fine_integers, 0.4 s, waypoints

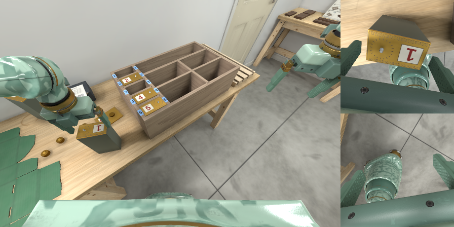R 427 -372 283, 0 1 -100, -21 -98 -1, 110. L 357 278 178, 0 0 -100, 21 -98 0, 110. Base. Head 0 54. Camera 151 0 546, 58 0 -81, 0 -100 0
42699,-37217,28334,-31107,3334,76,11000,35700,27794,17803,31240,3260,0,11000,0,0,0,4,9510

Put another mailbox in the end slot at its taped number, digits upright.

42707,-37215,28334,-31106,3334,75,11000,35684,27801,15260,31223,3254,28,11000,6,-6,-2,-1,9511
